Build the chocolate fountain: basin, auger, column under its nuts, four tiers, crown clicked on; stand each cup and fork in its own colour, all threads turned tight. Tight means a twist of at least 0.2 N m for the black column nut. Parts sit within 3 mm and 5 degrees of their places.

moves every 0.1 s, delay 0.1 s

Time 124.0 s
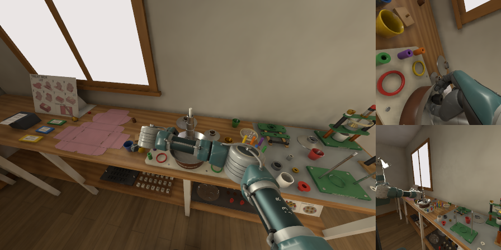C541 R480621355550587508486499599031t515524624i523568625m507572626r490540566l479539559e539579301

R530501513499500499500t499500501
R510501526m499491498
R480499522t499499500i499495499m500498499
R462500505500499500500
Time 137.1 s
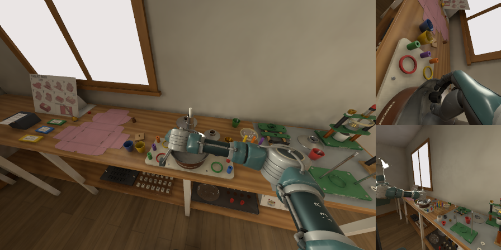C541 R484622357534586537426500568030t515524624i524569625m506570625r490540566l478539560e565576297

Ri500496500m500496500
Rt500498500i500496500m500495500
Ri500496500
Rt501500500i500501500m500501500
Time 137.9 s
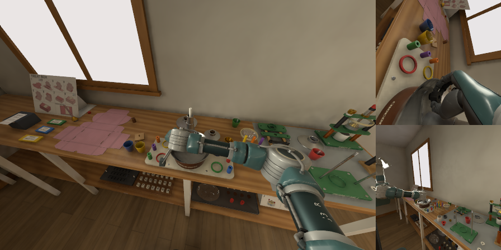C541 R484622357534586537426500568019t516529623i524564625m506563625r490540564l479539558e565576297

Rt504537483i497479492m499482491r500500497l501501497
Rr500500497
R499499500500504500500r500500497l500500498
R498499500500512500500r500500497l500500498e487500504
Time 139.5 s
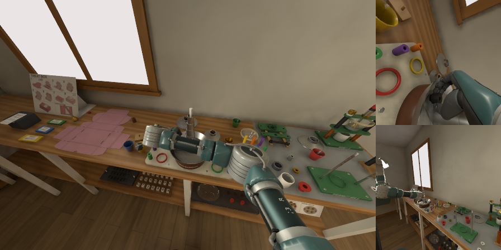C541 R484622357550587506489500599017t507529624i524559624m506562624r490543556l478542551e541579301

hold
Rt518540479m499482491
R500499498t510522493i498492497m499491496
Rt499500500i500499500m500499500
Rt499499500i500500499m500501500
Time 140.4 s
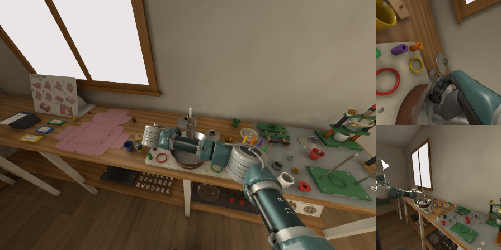C541 R484622357550586505491500600023t507526624i524563624m507565625r490543556l478542551e540579301

Rt505494500i499512501m500510500r500499504l500499503
Rt506497500m500506500r500498507l501498506
Ri500502500m500501500l500499503
Rt503501500i500498500r500501503
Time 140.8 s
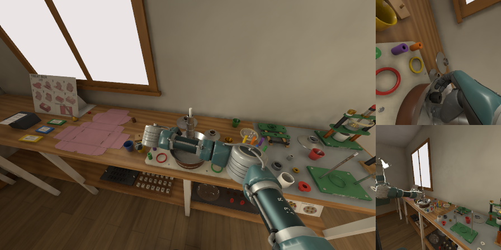C541 R484622357551586505491500600039t513520624i524575625m507574625r490541562l478540555e540579301

R500499499r500500502l500500502
R500498499r500500502
Rr500499503
R500498500r500499501l501500502
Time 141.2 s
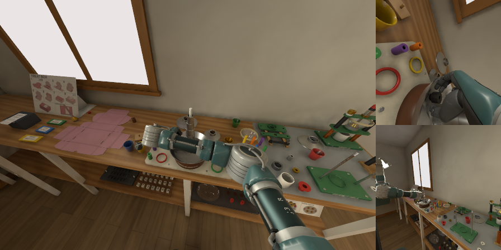C541 R484622357550586505491500600037t515521624i524572625m507573625r490541564l478540557e540579301

Rr500499501
R499499499
Rl500499501
hold
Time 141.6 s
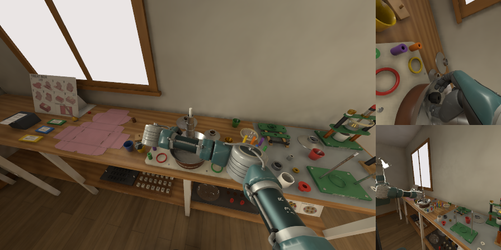C541 R484621357550586505491500600037t515521624i524572625m507573625r490540566l479540559e540579301

Rt500504500i500497500m500496500
Rt501507500m500497500r500501499l500500499
Rt500500501i500499500m500499500r500501500
Rt500503500i500499500m500498500
Rt501515497i499492499m499492498r500500498l501501498
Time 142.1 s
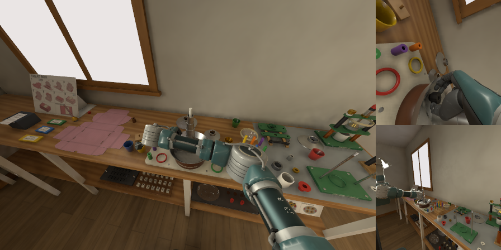C541 R484622357550586505491500600030t515525624i524570625m507570625r490540566l478539559e540579301

Rt500504499i500499500m500499500r500499500l501500500
R500499499500496500500t500497501m500502501
R501499499500490500500t500495501r500500501
R501500498500485500500t500495501l500500501
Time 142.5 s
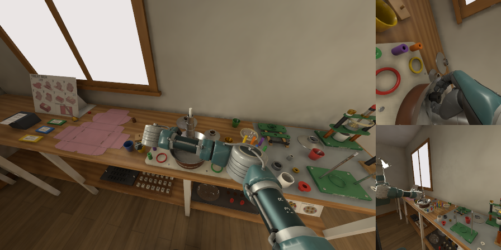C541 R484622357550586506489500599026t515527624i523568625m506568625r490540565l479539559e541579301

R501500497500483500500t500498500
R501500497500482501500t500500499e522496499
R501500498500482501500t500501500
R501500498500483500500t500501500
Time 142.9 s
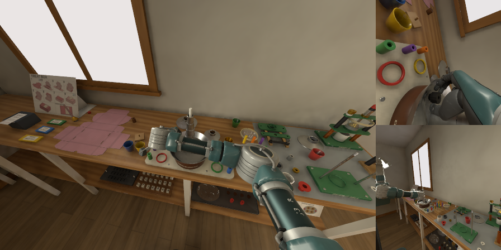C541 R484622357548586517467500594031t515523624i524569625m506569625r490540566l479539560e549578301

R500500498500483500500
R500500498500483500500
R501500498500482500500
R501500498500483500500
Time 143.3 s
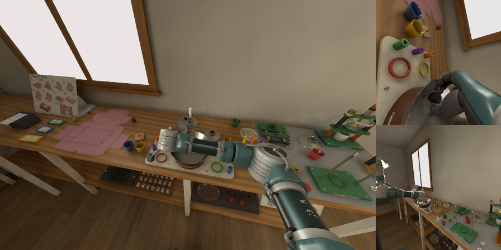C541 R484622357541586529442500581030t515524624i524569625m506569625r490540566l479539560e559577299

R501500498500484501500
R500500498500487501500
R500499499
hold
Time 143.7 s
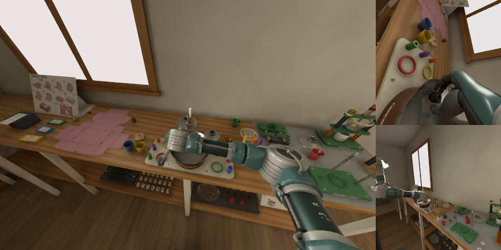C541 R484622357534587536427500569030t515524624i524569625m506569625r490540566l479539560e565576297

hold
hold
Rt500505500i500496500m500495500
hold
Rt500505500i500496500m500495500
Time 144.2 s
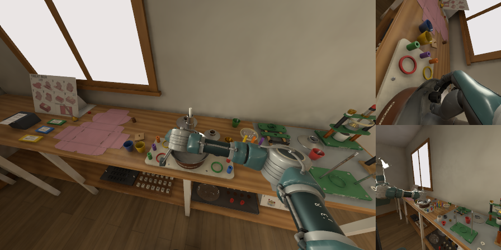C541 R484622357534587537426500568028t515525624i524568625m506568625r490540566l479539560e565576297

Rt499500500i500496500m500495500
Ri500501500m500494500
Rt501516495i499494498m500493497r500500499l500500499
Rt504532488i498487495m499487493r500500497l500500497
Rt505537484i498484494m499485491l501500497
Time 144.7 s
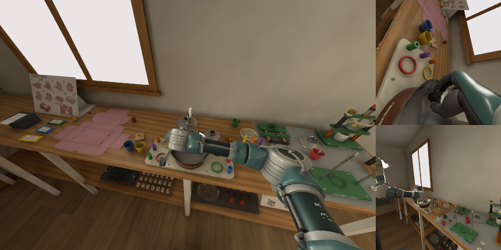C541 R484622357534587537426500568020t515528624i524564625m507563626r490540565l479539559e565576297

Rt504535485r500500497
Rt505535484i497483494m499484492r500500497l501501498
R498500499500504499500t505536484m499483492l501500498
R498500500500512499500t505536483r500500497l500500498e486499505
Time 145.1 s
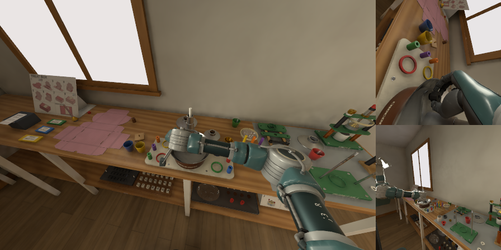C541 R484622357534587536428500569018t514530624i523564625m506563625r490540561l479540555e564576297

R497499500500518500500t506538482i498481494m499482491l500500498
R497499501500521500500t507539480i498481493m499481490r500501497l500500498
R497499501500521500500l500501498
R497499501500521499500t510540480m501483491r500501498
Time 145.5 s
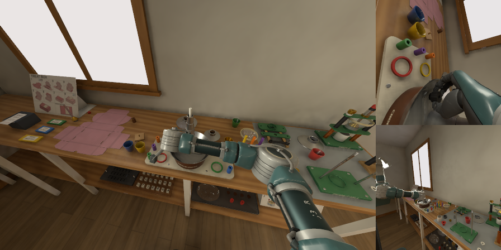C541 R484622357541587527446500584017t511530624i524563624m504561624r490540559l479540553e559577299

R498499500500521499500
R498499500500521499500t513541480i497484494m501483492r500501499l500501499
R498498500500522499500
R498498500500522499500t516541480r499501499l500501499e471497504
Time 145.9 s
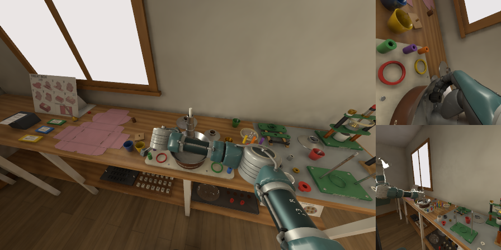C541 R484622357547587514471500596017t509530624i525561624m507562624r490541557l478541552e549579300

R498499500500517499500
R499499500500509499500t516541479m497480490r499501499
hold
R500499499
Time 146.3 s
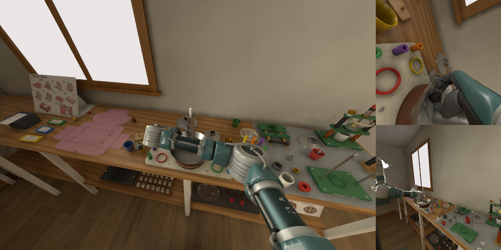C541 R484622357549587506490500599016t508530624i525560623m506563625r490542556l478542551e541578301

Rt519541479i496486495
hold
hold
R501498499t520541478
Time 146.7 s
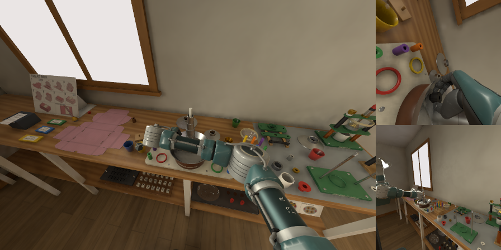C541 R484622357550587506489500599017t508530624i525560624m505563625r489543556l478542551e541579301

hold
hold
Rt520541478i496484494
hold
Rt515533486i497488496m500485493
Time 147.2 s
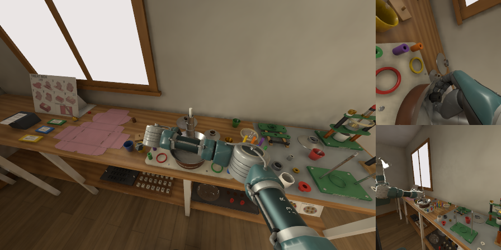C541 R484622357549587506489500599017t511530624i525561624m505563625r489543556l478542551e542578301

Rt504512497i499496499m500494498
Rt498500500i500501500m500500499
Rt498499500m500501500
Rt500499500i500502500m500501500
Rt500499499i500502500m500502500
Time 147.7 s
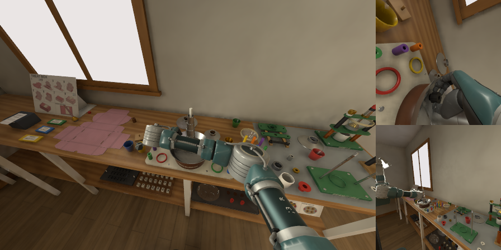C541 R484622357550586505490500599022t510527625i526563624m505565625r489543556l478542551e541578301

Rt501494499i500506500m500505500r500499501l500499501
Rt503492499i500511500m500508500r501497503
Rt504494500i498509501m501505500r500498506l501498505
Rt504498501i498504501r500499505l501499504
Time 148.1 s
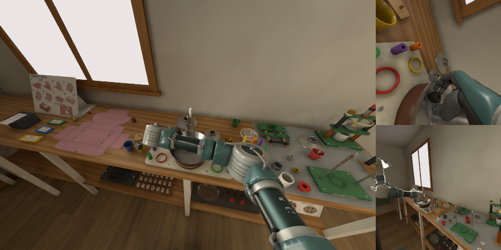C541 R484622357550586505490500600032t511522624i526569624m505570625r490541557l478541552e541578301

Rt502501501i499499501l501498504
R499499499r500500502l500500504
Rt501501500r500500502l500500504
R500498499r500500502l500500502
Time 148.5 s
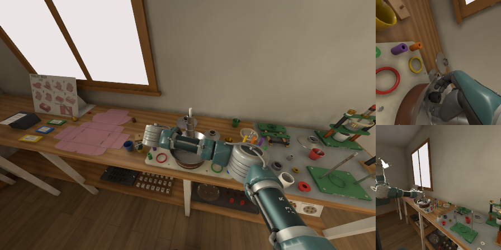C541 R484622357550586505490500600037t514521625i524573626m506572625r490540562l479539557e541578301

R500498499r500500502l501500501
Rr500500502
hold
hold
hold
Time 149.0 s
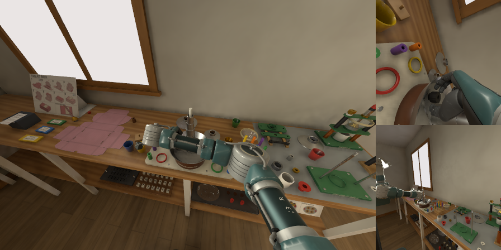C541 R484621357550586505490500600036t515521624i524572626m506572625r490540566l479539559e541578301

hold
R499500499
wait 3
Rt500501500i499498500
Rt501510498i499494499m500496499r500500499l500500499
Rt500502500i500497500m500498500r500500501l500500501
Rt500507499i500496499m500497499r500501500l500500499
R500500499500497500500t501517496i499491498m500492498r500501498l500500498
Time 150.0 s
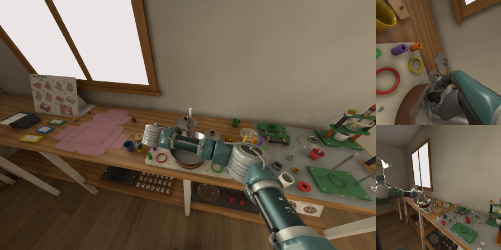C541 R484621357550586505490500600027t516527624i523568625m506570625r490540565l479539559e541578301

R500500498500490500500t500498500i500501500m500500501r500500501l501500500
R501500498500485500500t500495501r500500501l500500501
R501500498500483500500t499494501i501505501
R501500498500483500500i500502500
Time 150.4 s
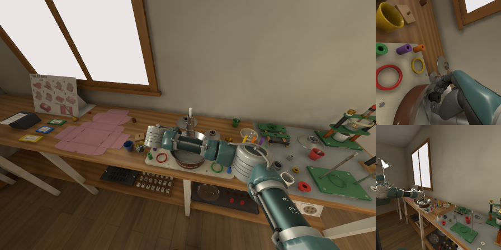C541 R484621357549586511479500598026t516526624i523568625m506568625r490540566l479539559e545578301

R501500498500482500500t500499500
R501500498500482500500t500501500
R501500498500483501500t500501500
R501500498500483501500
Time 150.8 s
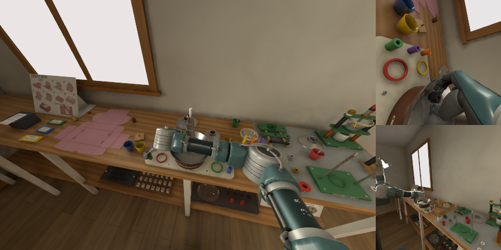C541 R484622357545586522455500589031t515524624i524569625m506569626r490541566l478539560e553578300

R501500498500483500500
R501500498500483500500e519495496
R500500498500484500500
R500500498500488500500
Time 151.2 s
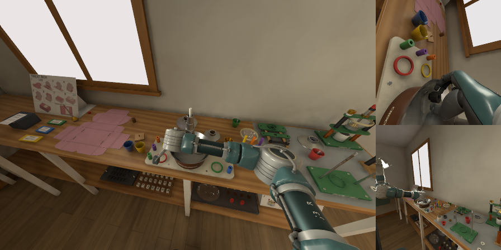C541 R484622357538587532435500576030t515524624i523569625m506569626r490541566l478539560e561577298

R500500499500494500500
R499500499
hold
hold
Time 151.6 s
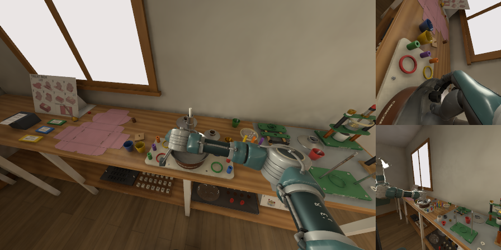C541 R485622357534587536427501568030t515524624i523569625m506569626r490541566l478539560e565576297

hold
Rt500503500i500498501m500497500
Rt500505500i500496501m500494500
Rt500505500i500495500
Rt500505500i500493500m500494500
Rt500506498i500495498m500496498
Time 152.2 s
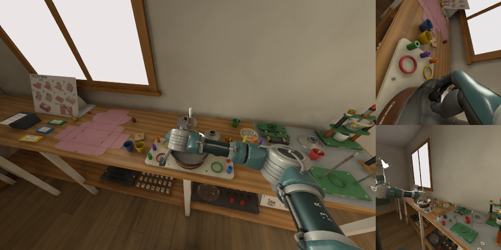C541 R484622357534587536427500568022t515528625i524566626m506564626r490541566l478539560e565576297

Rt502523492i498488496m500489495r500500497l501500498
Rt504537483i497481493m499483491
Rt505540480i497479492m499481490r500500497l501500497
Rt506540480i497478491m499480490r500500497
Rr500500497l501500497
R499499499500501500500r500500497
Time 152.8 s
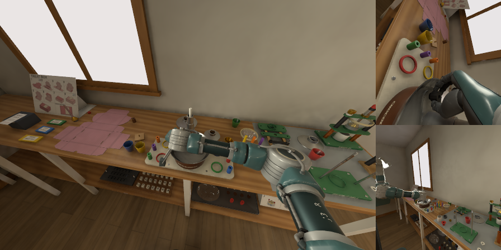C541 R485622357534587536427500568018t515531624i524565625m507563625r490540563l479539557e565576297

R498499499500508500500r500500497l500500498
R497500499500515500500l500500498
R496500499500520500500r500501497l500500498
R496499500500521499500e475500507
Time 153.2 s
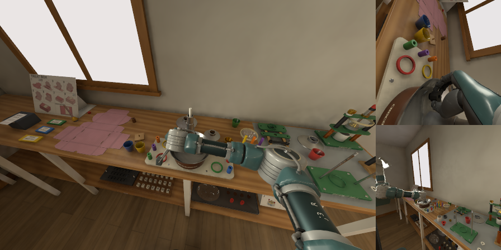C541 R484622357537587532434500575018t514530624i524564625m507563625r490540559l479539554e562577298

R496499500500521499500
R497499500500521499500t511541479i497481493r500501499l500501499
R497498500500521500500
R496498500500522499500t514541479r499501499
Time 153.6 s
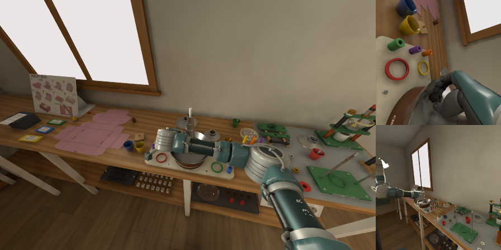C541 R484622357545587521458500591017t509530624i525562624m508563625r490541557l479539552e552578300

R495498500500522499500
R495498500499520499500t517541479r499501499l500501499
R496498500499513499500
R497499499500506499500t518542478m497478489r500501499
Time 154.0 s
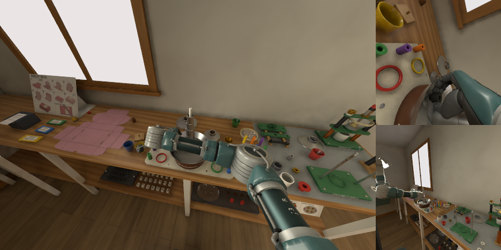C541 R484622357549587507486500599016t508530624i526560624m508563625r490542556l478541551e542579301

hold
hold
R498499500499509499500t519542477i495484494l500501500e487497501
R498499500499515499500e480492503
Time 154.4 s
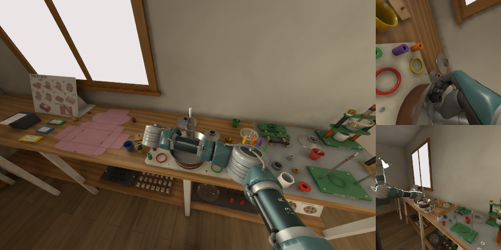C541 R483622357549587505491500600016t508530624i526559624m506563625r490543556l478541551e539579301

R497499500500513499500t521542477
hold
hold
R501499499t507537480m499476487
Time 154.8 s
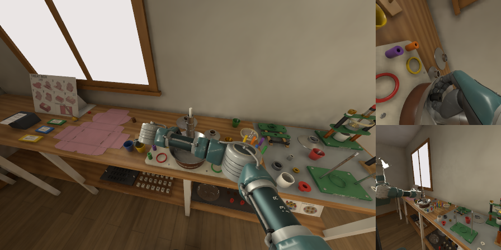C541 R483622357550587498503500600012t521534623i525558624m506564626r490543556l478542551e536577302

Rt492517491i496483493m499478489
R499498494
Rt493517490i498481492
R499498494t496515491
